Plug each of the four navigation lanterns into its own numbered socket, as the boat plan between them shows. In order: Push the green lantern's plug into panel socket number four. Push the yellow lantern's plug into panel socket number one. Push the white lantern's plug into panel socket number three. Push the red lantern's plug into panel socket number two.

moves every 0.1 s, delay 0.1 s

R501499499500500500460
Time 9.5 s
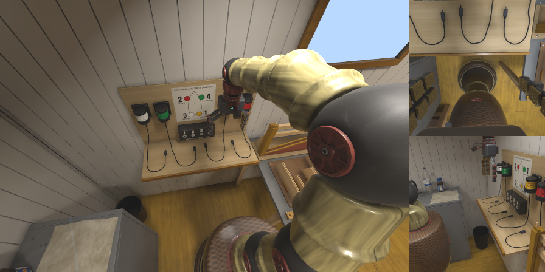C551 R521637370500600500598500520132e539533272

R499505500500500500460
R497516503500500500460
R493529507500501500500
R490538510500501500460
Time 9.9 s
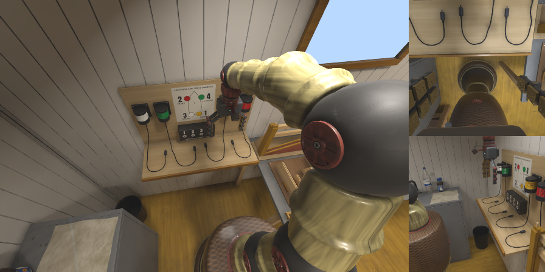C551 R519644372500600500598500519121e538534277

R489544511501501500460
R488545511501501501460
R489544511501501501460
R489543513501501500460
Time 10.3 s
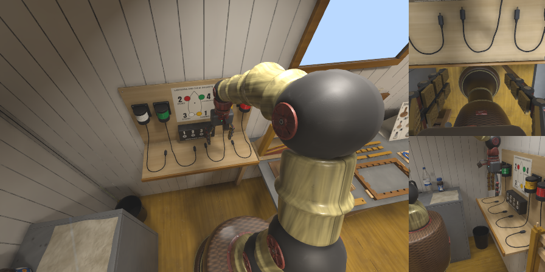C551 R514664377500600499598500518085e535539290

R489542514501501500464
R489541516501501501500
R491538516501501501500
R492535517
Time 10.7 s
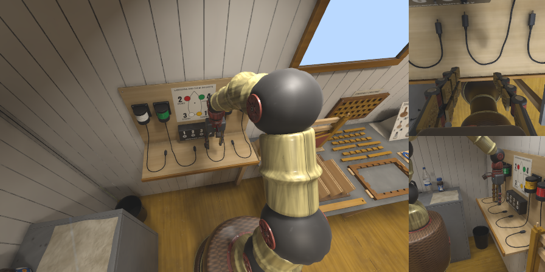C551 R509682383500600499599500516049e530547305

R493532517
R493528518
R495521516
R497514511
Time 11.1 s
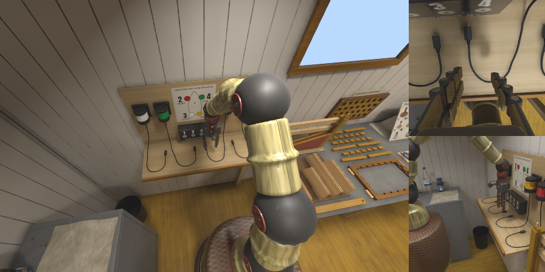C551 R506696391500600499599500516049e526555316

R499507506
hold
hold
hold
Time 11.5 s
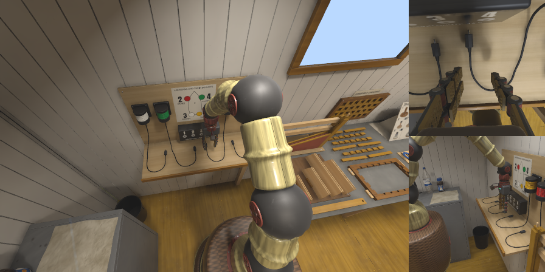C551 R505698393500600500599500516049e526557318

R501499499
hold
hold
R502497498
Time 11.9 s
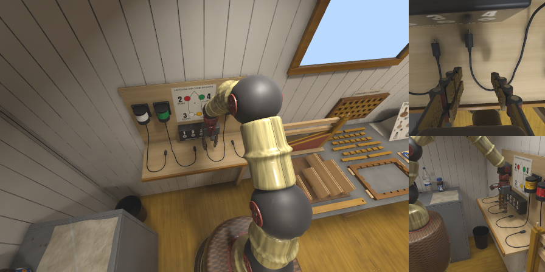C551 R505698393500600500599500516049e526557318

hold
hold
hold
R501500501500500500481
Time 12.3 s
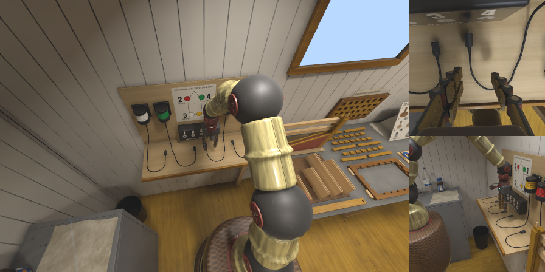C551 R505697393500600500599500516049e526557318

R497507508502500500500
R493514516504500501500
R490520522505500501500
R489522524505500501500
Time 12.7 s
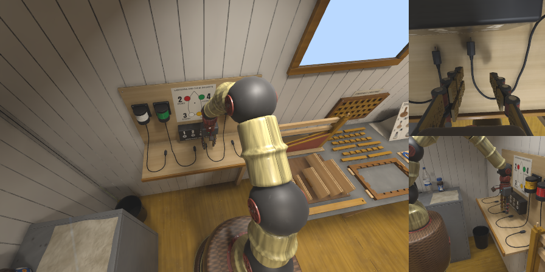C551 R502704399499600504599500516037e524561323

R492523518
R498521512503499501495
R507516508
R515510506501500500500
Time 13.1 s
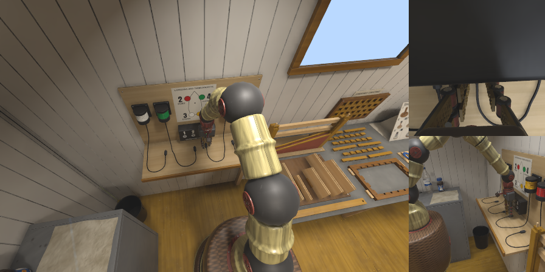C551 R501714405499600507599500517025e522568329

R522504505
R526501504
R528499503
R527498503
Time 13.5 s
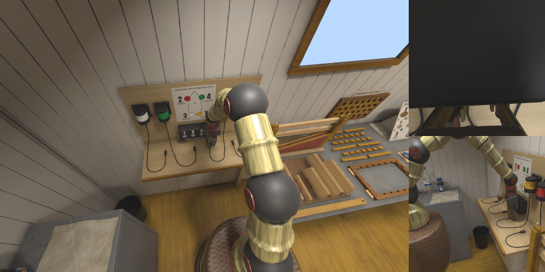C551 R511715408499600508599500516025e527569331

R527498503
R526498504
R522498503
R518498502
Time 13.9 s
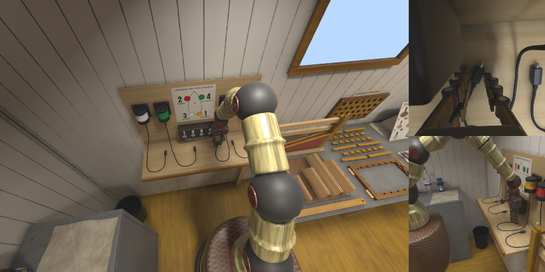C551 R521715410499600508599500516025e532570332

R510499500
hold
hold
R500498499
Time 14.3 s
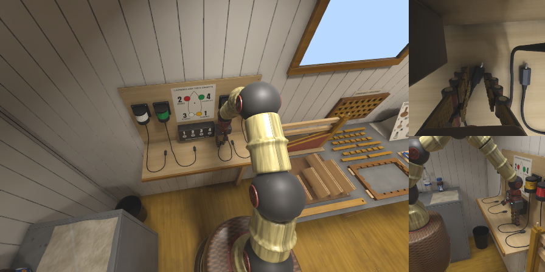C551 R523715410499600508599500516025e534570332

hold
hold
hold
R500497499
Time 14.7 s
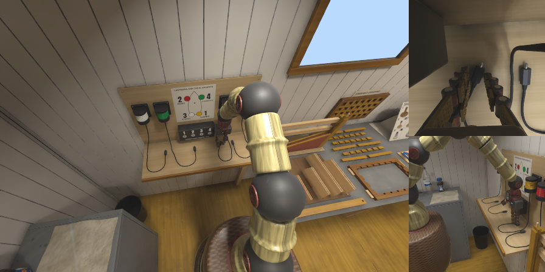C551 R523715410499600508599500516025e534570332

hold
hold
R501499499
hold
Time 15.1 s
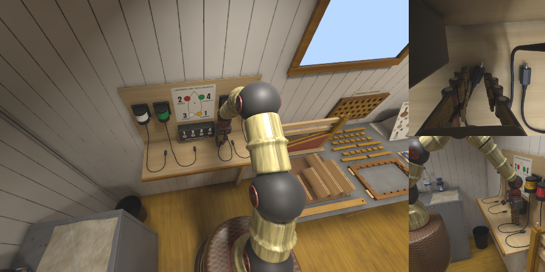C551 R523715410499600508599500516025e533569332

hold
R500486499500500500506
R497475497500500500525
R486472489499500500500
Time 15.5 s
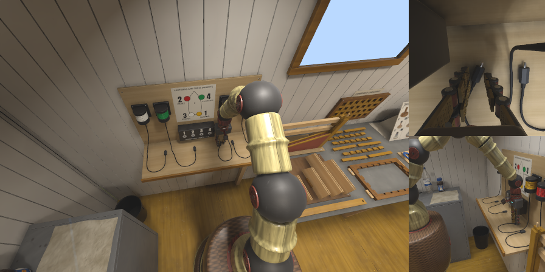C551 R523710409499600508599500516025e533566329

R473478480497500500500
R461485477497500500500
R454492478497500500500
R450497482497500500500
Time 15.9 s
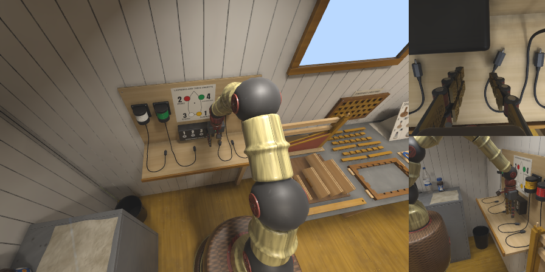C551 R507703401499600504599500516050e526562324

R449500487
R453501491
R461501493
R472500495
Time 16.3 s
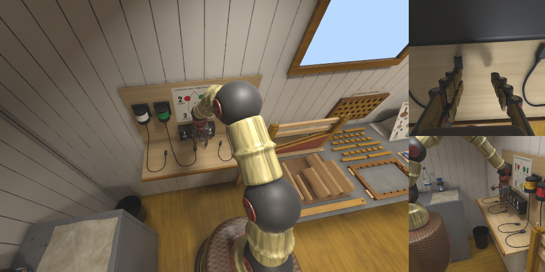C551 R487704396500600503599500516050e517563322

R482500496
R492499498
hold
hold
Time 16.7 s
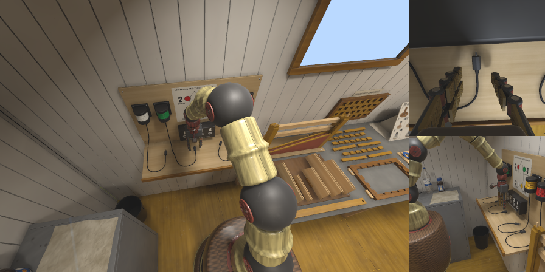C551 R482705396500600502599500516050e514564322

hold
R501506501500500500481
R500514502
R500519502
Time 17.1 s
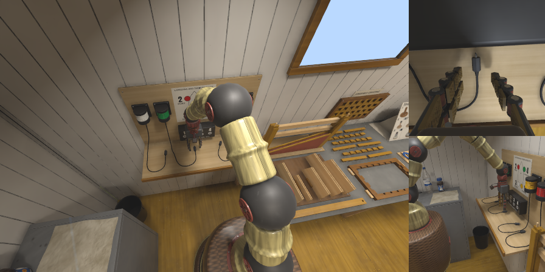C551 R481708397500600502599500516050e513566325

R501518503
R501514502500499500500
R501509501
R501504500
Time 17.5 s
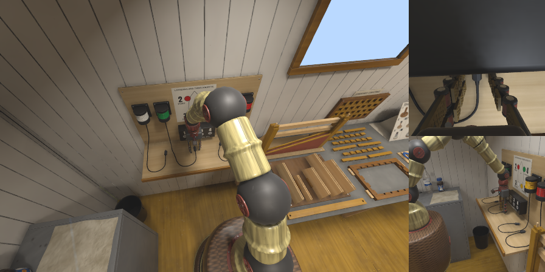C551 R481715397500600502599500517032e512571328

hold
hold
R502499498500500500476
hold
R501498499
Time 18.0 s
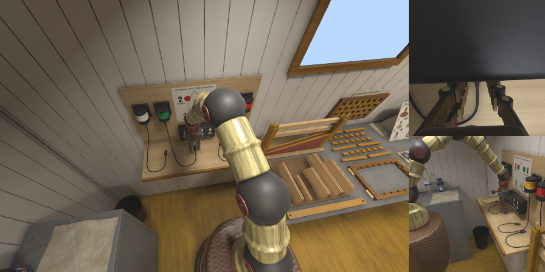C551 R481716398500600502599500517031e512571328

hold
hold
hold
hold
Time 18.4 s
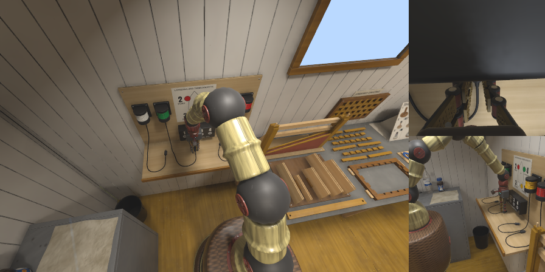C551 R481715398500600502599500517017e512571328

hold
hold
hold
hold
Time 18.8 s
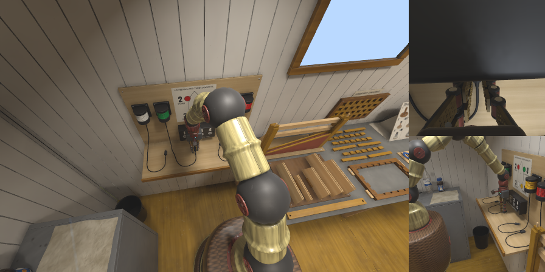C551 R481715398500600502599500517016e512571328

hold
R502489496
R503478493
R508468492
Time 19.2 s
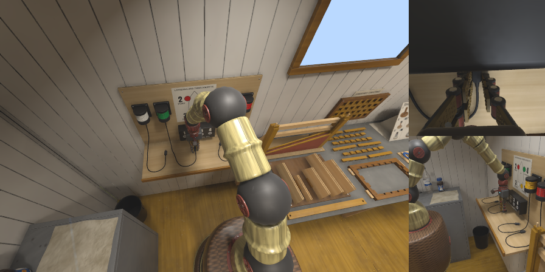C551 R482711396500600502599500517016e513568325

R515465492
R526468498
R535474503500499500500
R538480508
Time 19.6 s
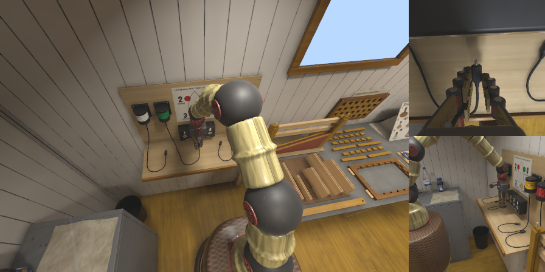C551 R492698396499600503598500518016e520560320

R537484510
R531489510
R524492511
R517495510
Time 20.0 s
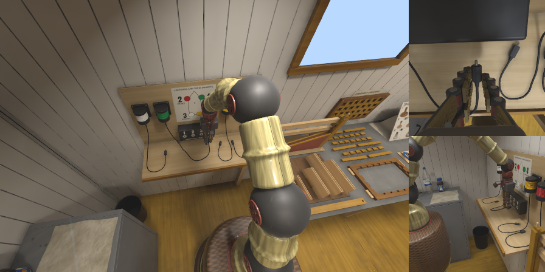C551 R505694401499600502598500518016e526558320

R512497509
R506498505
hold
hold
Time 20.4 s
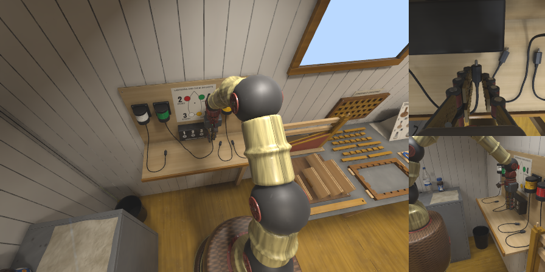C551 R508693403500600502598500518016e527559321

hold
hold
hold
R502499500
R501499501
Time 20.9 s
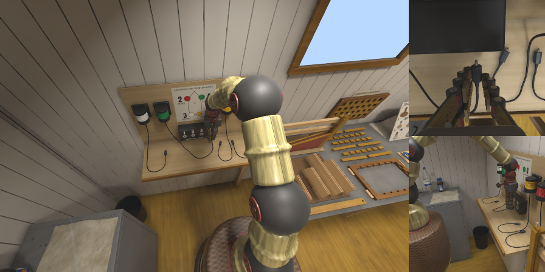C551 R508693403500600502598500518016e527559321

R501499503
R500498504
R500498504
R500499504
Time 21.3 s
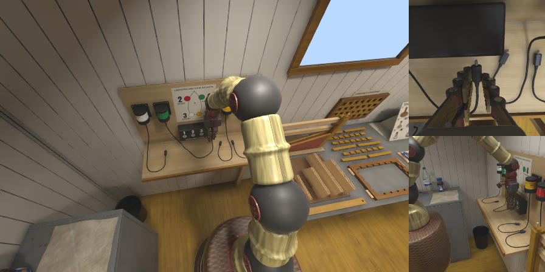C551 R507694405500600502598500518016e527560322

R501499503
R501499503
R501499504
R500498505
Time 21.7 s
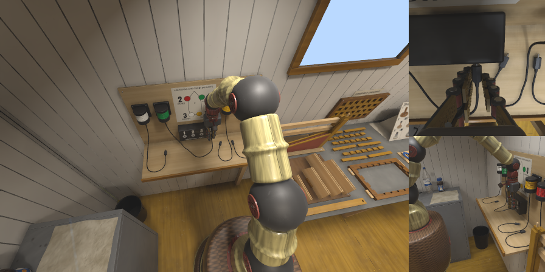C551 R507694407500600502598500518016e527561324

R500498505
R500498505
R500498506
R500497507
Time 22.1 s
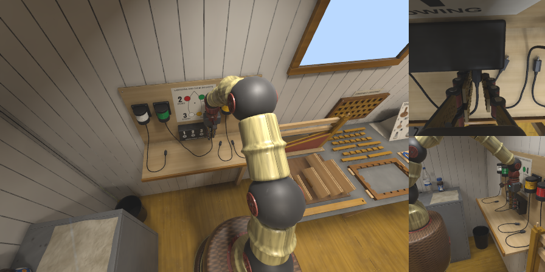C551 R507694409500600502598500518016e526562326

R500497508
R500497510
R500498511
R500497510
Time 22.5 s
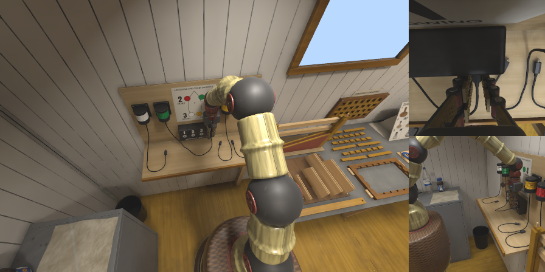C551 R506694411500600501598500518016e526564328

R499497512
R499497515
R501499501501500500500
R501498501503500501500
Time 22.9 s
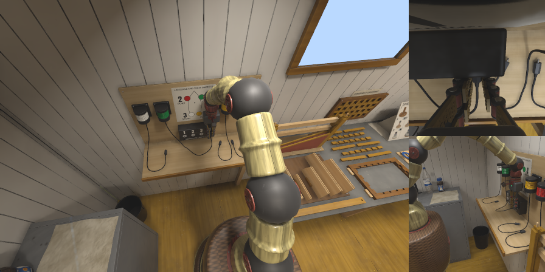C550 R506694413500600499598500519016e525565331

hold
R501498501
hold
hold
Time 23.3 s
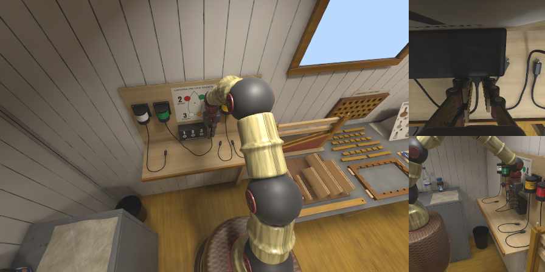C551 R506694411500600500598500519016e526563328

R501497501502500500500
R502497500
R502497499
R502498497502500501500
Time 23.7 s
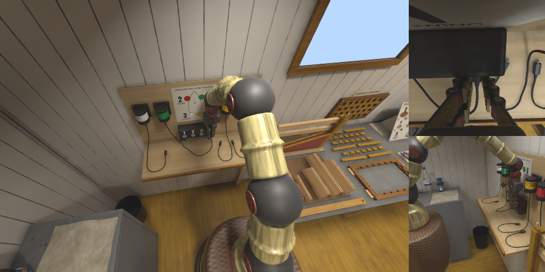C551 R506694410500600501598500519016e527563326

R502498496
R502498495
R502497498
hold
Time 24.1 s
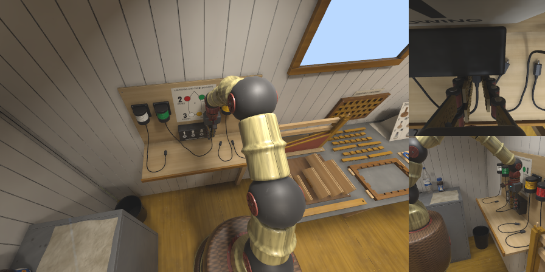C551 R507694409499600503598500519016e527562324

hold
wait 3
R501498499
hold
hold
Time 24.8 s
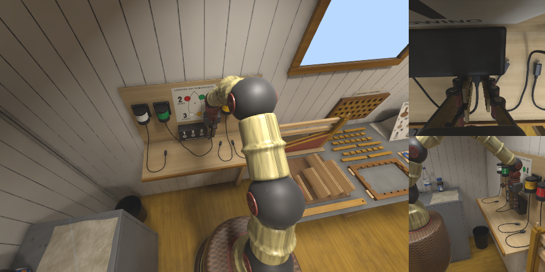C551 R506694410499600502598500519016e527562325

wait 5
R501499499500500500515
hold
hold
hold
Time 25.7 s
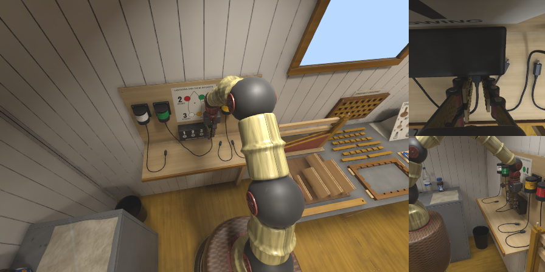C551 R506694410499600502598500519018e526562325

hold
hold
R502495498
R503484495
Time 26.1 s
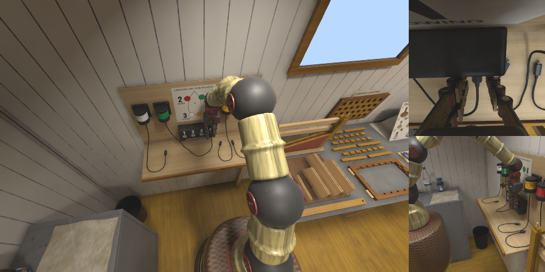C551 R506694410499600502598500519031e527562325

R505475492500502500500
R512475490501508500500
R519482490502513500500
R523490492502515500500
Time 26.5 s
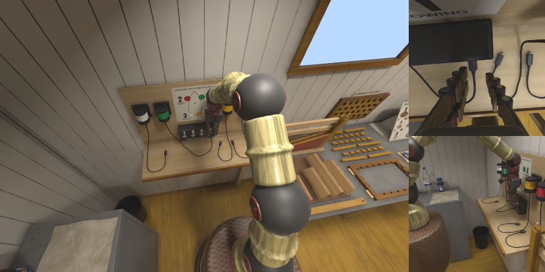C551 R511685407500600504600500508031e530556319

R523498493502517500500
R523502494502517499500
R522505494502516499500
R518515495502513500500
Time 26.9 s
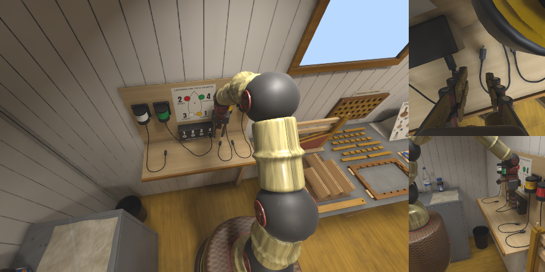C551 R520686404501600507599500483031e533554316

R513527497501509500500
R507534499
R502533500500501499500
R500525500
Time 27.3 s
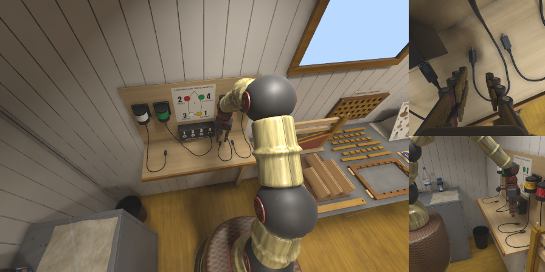C551 R523700404502600507597499475031e533560322

R500515499501500500500
R501505498
R501500498
hold
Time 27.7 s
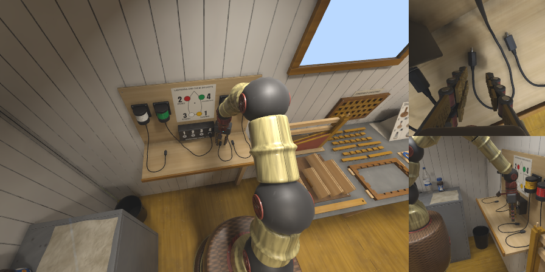C551 R524704404503600508597500475031e533562323

hold
hold
R500500500
R498505503
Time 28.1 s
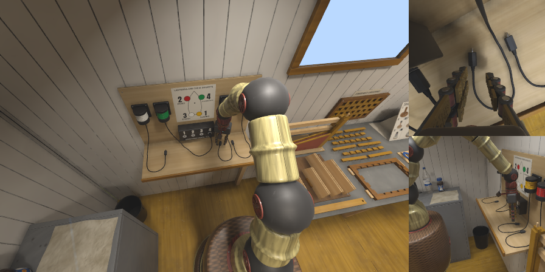C551 R523705404503600508597500475031e533562324

R497512506
R498518508
R500519509
R502515506
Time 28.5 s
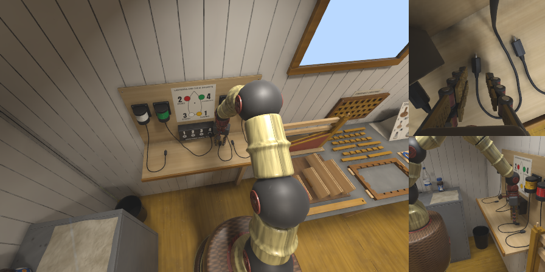C551 R522712408503600508597499475031e532568329

R503510503
R502504501
R501501499
hold
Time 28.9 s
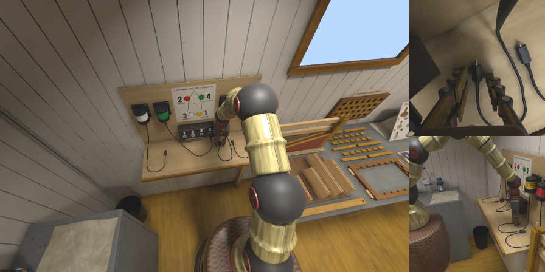C551 R523715409503600508597500475031e532570331

R501498499500500501476
hold
hold
hold
